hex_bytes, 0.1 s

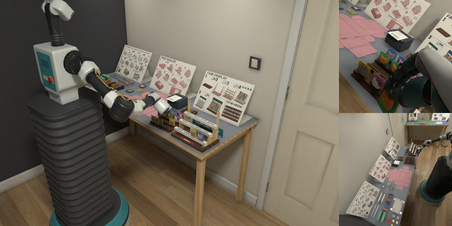R -60 850 1580, -19 91 36, 31 -30 90, 0, tips 16 43 124, 24 52 125, 6 51 125, -10 43 56, -22 42 51. Base. Camera 1798, 0 47 88, 100 0 0

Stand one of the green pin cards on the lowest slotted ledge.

7F47F97FF800800800FFF8008008008008008008008008008008008008008008007F076E800
